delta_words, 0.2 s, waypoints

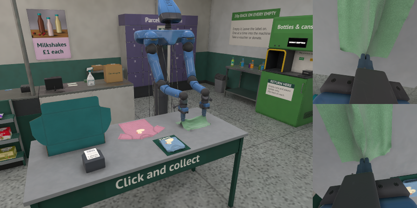R 233 763 1689, 1 100 -2, 45 -2 -89, 2. L 444 762 1796, 1 100 -1, -45 2 89, 2. Base. Camera 830, 0 34 94, 100 1 0

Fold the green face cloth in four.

R left 10 up 50 away 10 tipaway 1 ccw 1 close 1 L up 50 tipaway 1 tipleft 1 close 2 B500500500
